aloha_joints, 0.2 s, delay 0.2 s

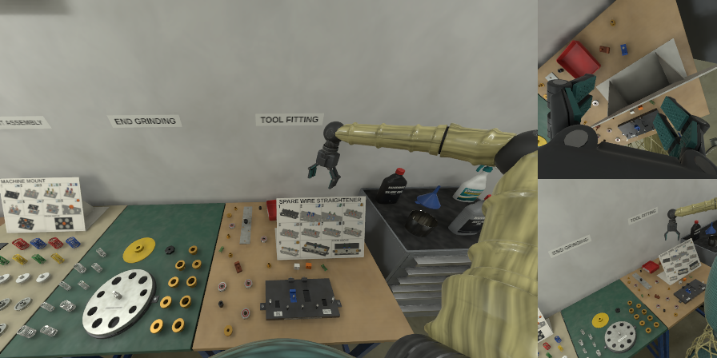R joints 127 64 47 99 -70 -79 91, 712 -464 1203, -5 10 -99, -90 -44 0, 100. Torso joints 835. Base. Head -17 36. Camera 134 -27 1700, 78 -24 -58, -29 -96 0
[2.217, 1.109, 0.816, 1.727, -1.214, -1.375, 1.581, 0.90, 0.835, 0.000, 0.000, 0.000, -0.299, 0.621]

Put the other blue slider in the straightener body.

[1.956, 1.013, 0.868, 1.479, -1.015, -1.405, 1.011, 0.39, 0.836, 0.000, 0.000, 0.000, -0.296, 0.621]
